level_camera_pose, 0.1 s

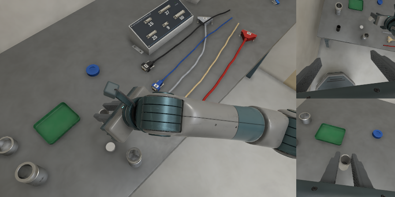R -128 532 265, -59 72 38, 54 0 84, 29. L -28 258 -133, -21 90 38, 46 -25 85, 128. Camera 1475, 0 86 50, 100 0 0
R468633316441572538554500584029 L493565217479590538546475585128

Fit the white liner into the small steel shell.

R477631303441573535551501586000
